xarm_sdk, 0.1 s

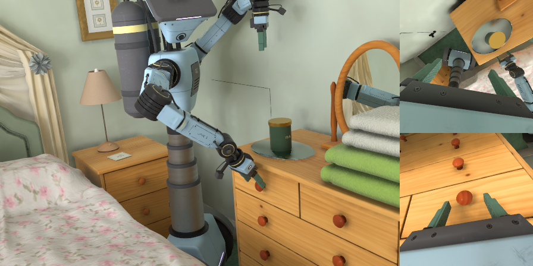R 380 -350 77, 41 41 -82, -71 71 1, 77. L 406 -29 539, 0 0 -100, 0 -100 0, 110. Camera 583 -1907 720, -24 93 -27, 97 22 -9
right.set_servo_cartesian([380.3, -350.0, 77.2, 179.5, 35.4, -135.3])
right.set_gripper_position(596)
left.set_servo_cartesian([405.6, -29.3, 539.0, 180.0, 0.1, 0.0])
left.set_gripper_position(850)

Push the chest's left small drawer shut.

right.set_servo_cartesian([358.1, -373.0, 90.6, 179.5, 35.8, -135.2])
right.set_gripper_position(604)
left.set_servo_cartesian([405.3, -30.1, 539.1, 180.0, 0.0, 0.0])
